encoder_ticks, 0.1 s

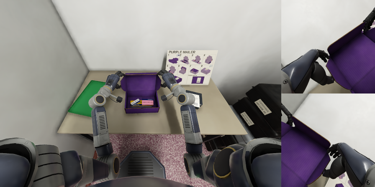R joints 39 13 -40 103 40 -35 -27, 587 -135 997, 66 28 -70, 67 23 71, 58, tips 13 13 124, 22 88 125, 4 85 125, -13 82 121, -27 84 109. L joints -54 14 64 106 37 -43 -45, 578 133 996, 67 -24 -70, -68 19 -71, 60, tips 13 -12 124, 24 -89 125, 6 -83 125, -10 -40 62, -21 -39 56. Torso joints 605. Base. Head 0 52. Camera 108 0 1459, 61 0 -79, 0 -100 0
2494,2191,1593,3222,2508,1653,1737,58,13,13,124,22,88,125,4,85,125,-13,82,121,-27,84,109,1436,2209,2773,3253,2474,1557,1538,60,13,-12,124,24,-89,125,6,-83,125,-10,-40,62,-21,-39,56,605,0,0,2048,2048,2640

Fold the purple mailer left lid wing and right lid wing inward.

2451,2195,1625,3232,2416,1624,1921,42,15,16,124,20,83,126,4,84,125,-13,81,121,-27,83,109,1393,2247,2820,3262,2385,1531,1674,42,15,-18,124,23,-82,125,6,-81,125,-10,-41,60,-21,-40,55,605,0,0,2048,2049,2639
